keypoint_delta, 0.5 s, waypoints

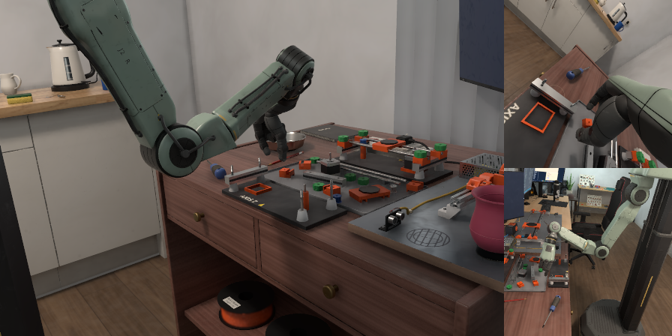R 37 319 1162, 13 99 10, -54 -1 84, 30, tips 19 22 149, 19 90 150, 8 52 90, -13 48 79. Base. Camera 412, -2 30 96, 100 6 0

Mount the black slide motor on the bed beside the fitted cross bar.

R670518564466503470474503485t500499500i500501500m500499500r500501500 B500500500
